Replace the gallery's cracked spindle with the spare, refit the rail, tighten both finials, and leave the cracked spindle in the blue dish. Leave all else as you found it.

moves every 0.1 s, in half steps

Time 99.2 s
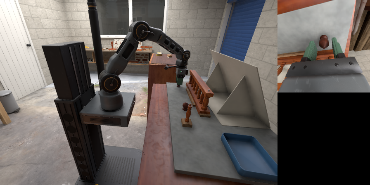C526 R573585465500600500518500598046e502502439

R500408479500532500500
R501404463501558501500
R503408449501582501500
R509420439500592500500
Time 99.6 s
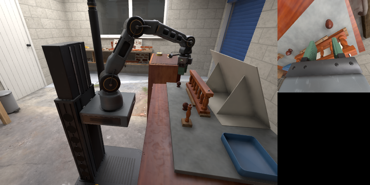C526 R574565456500600500563500578046e495497434

R516432431500592500503
R527454422500588500500
R538476416500584500505
R546494410500580500500
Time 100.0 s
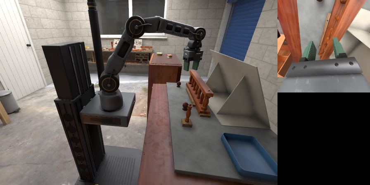C526 R581556438500600500598500521051e497497429

R549506409500574500500
R539522430500556500500
R525536458500534500496
R510544482500516500500
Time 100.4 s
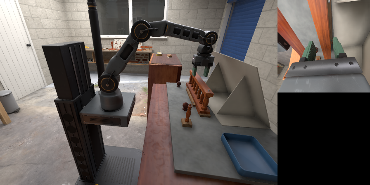C526 R588562425500600500599500484051e504502424

R504546496499504499495
R501534499
R500518500
R499508501
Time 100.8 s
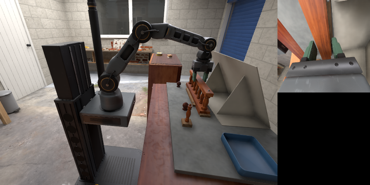C526 R588568425500600500599500484046e505503424

R499502501500500500460
R500500500500500500460
R500500500500500500463
hold
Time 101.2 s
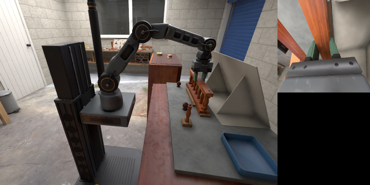C526 R588568425500600500599500484032e505503424

hold
hold
R500482500
R500464500
R499456499
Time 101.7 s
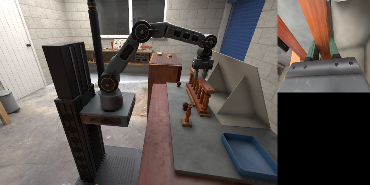C526 R588563425500600500599500484032e505502424

R497456500
R485466502
R465476506
R433486512
